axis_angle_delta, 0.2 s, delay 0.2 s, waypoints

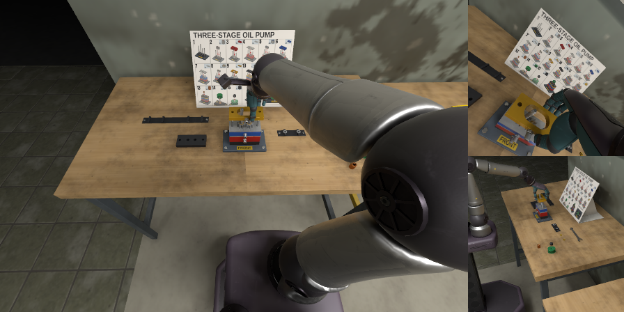R 506 105 158, 0 1 -100, 100 3 0, 48, tips 14 14 124, 21 77 125, 4 77 125, -12 77 121, -27 72 110. Camera 14 155 594, 57 1 -82, 2 -100 0

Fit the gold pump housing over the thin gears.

position: 0.1 0.0 -0.2; rotation: 0.76 -0.11 0.64 1.6; gripper: 3.4; thumb: 0.2 3.5 -0.9; index: 0.0 -1.9 -0.4; middle: 0.0 -1.0 -0.3; ring: 0.0 -0.5 -0.1; little: 0.0 0.0 0.0
